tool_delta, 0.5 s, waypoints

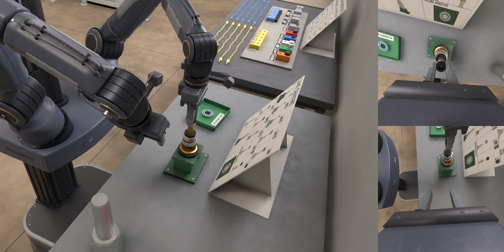R -52 492 542, 19 86 47, 92 0 -38, 44. L 53 542 695, 0 100 1, -32 1 -95, 23. Base. Camera 747, 5 64 77, 100 -8 0

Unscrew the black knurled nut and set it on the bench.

R500500500 L500499500500499374477 B500500500
